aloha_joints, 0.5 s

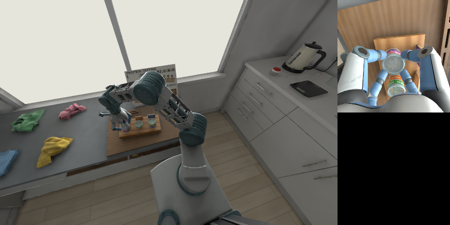R joints 17 -69 39 87 0 53 110, 496 301 94, 1 1 -100, 53 -85 0, 52, tips 0 -35 156, 35 0 156, 0 35 157, -36 0 157. Torso joints 580. Base. Camera 9 138 765, 58 -19 -79, -32 -95 0
[0.304, -1.207, 0.675, 1.524, 0.005, 0.931, 1.916, 0.32, 0.000, -0.035, 0.156, 0.035, 0.000, 0.156, 0.000, 0.035, 0.157, -0.036, 0.000, 0.157, 0.580, 0.000, 0.000, 0.000]

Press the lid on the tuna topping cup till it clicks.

[0.301, -1.202, 0.668, 1.526, 0.004, 0.939, 1.915, 0.31, 0.000, -0.036, 0.156, 0.036, 0.000, 0.157, 0.000, 0.036, 0.157, -0.036, 0.000, 0.157, 0.580, 0.000, 0.000, 0.000]
